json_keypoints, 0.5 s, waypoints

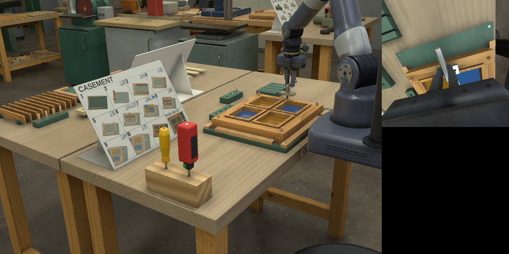R 394 -201 123, 0 0 -100, -100 1 0, 14. Base. Camera -336 1410 642, 57 -73 -38, -80 -60 -4
{"arm": {"points": [394.3, -201.5, 243.4, 411.1, -201.3, 123.3, 376.8, -201.1, 123.4]}, "base": [0.0, 0.0, 0.000]}

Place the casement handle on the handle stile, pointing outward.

{"arm": {"points": [394.4, -201.1, 240.0, 403.8, -200.8, 119.9, 383.8, -200.7, 120.0]}, "base": [0.0, -0.1, 0.000]}
